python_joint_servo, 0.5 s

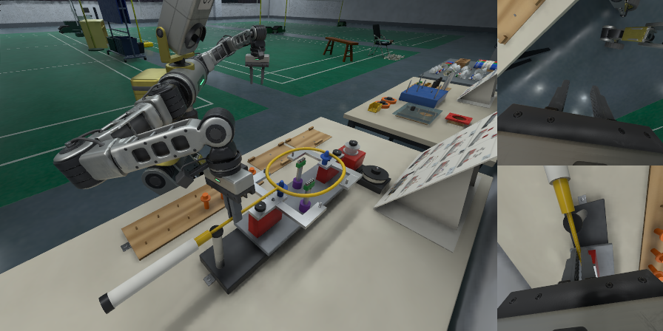R joints 106 111 -89 114 -96 100 138, 269 -534 170, 13 -12 -98, -68 71 -18, 6. L joints 113 68 -85 123 -69 107 -37, 330 270 244, 0 1 -100, -100 9 0, 40. Torso joints 339. Base. Camera 300 -882 559, 0 81 -58, 100 1 1
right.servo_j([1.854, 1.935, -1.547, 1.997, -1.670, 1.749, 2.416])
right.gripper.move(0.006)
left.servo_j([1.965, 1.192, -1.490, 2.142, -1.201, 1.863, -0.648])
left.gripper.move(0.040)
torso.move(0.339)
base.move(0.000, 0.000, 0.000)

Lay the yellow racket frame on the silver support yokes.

right.servo_j([1.853, 1.937, -1.550, 1.999, -1.672, 1.744, 2.417])
right.gripper.move(0.045)
